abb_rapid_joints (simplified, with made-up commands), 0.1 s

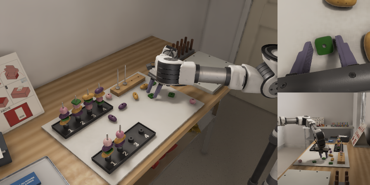R joints -29 91 106 103 -72 -94 36, 733 -93 853, 16 39 -91, 92 -38 0, 42. Torso joints 679. Base. Camera 304 924 1643, 36 -73 -58, -88 -47 5
MoveAbsJ [-28.7,91.3,106.4,103.3,-72.4,-94.0,36.0], v10, fine, tool0;
g_MoveTo 42.2;
Set_torso [678.8];
Set_base [0.0,0.0,0.0];

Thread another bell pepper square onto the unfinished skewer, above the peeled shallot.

MoveAbsJ [-28.6,91.0,106.8,103.3,-71.7,-93.9,35.6], v80, fine, tool0;
g_MoveTo 39.1;
Set_torso [677.7];
Set_base [-0.1,0.1,0.0];
